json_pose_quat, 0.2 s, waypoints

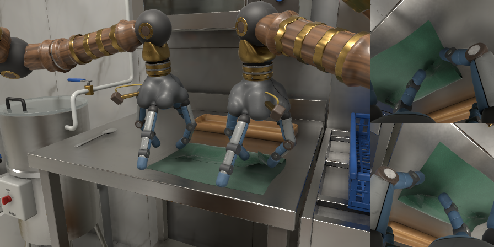R 532 -247 59, 14 0 -99, 20 98 2, 43, tips 0 -32 179, 146 0 157, 0 31 179, -146 0 158. L 538 -11 59, 14 0 -99, -15 99 -2, 43, tips 0 32 179, 146 0 157, 0 -31 179, -146 0 158. Camera -116 -412 321, 85 45 -27, 46 -89 -3
{"right": {"position": [0.532, -0.247, 0.059], "rotation": [0.068, 0.100, 0.993, 0.005], "gripper": 0.043, "thumb": [0.000, -0.032, 0.179], "index": [0.146, 0.000, 0.157], "middle": [0.000, 0.031, 0.179], "ring": [-0.146, 0.000, 0.158]}, "left": {"position": [0.538, -0.011, 0.059], "rotation": [0.069, -0.074, 0.995, -0.006], "gripper": 0.043, "thumb": [0.000, 0.032, 0.179], "index": [0.146, 0.000, 0.157], "middle": [0.000, -0.031, 0.179], "ring": [-0.146, 0.000, 0.158]}}

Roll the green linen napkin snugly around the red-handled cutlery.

{"right": {"position": [0.518, -0.243, 0.052], "rotation": [0.057, 0.100, 0.993, 0.003], "index": [0.146, 0.000, 0.158], "middle": [0.000, 0.032, 0.179], "ring": [-0.146, 0.000, 0.157]}, "left": {"position": [0.525, -0.012, 0.051], "rotation": [0.054, -0.074, 0.996, -0.003], "middle": [0.000, -0.032, 0.179]}}
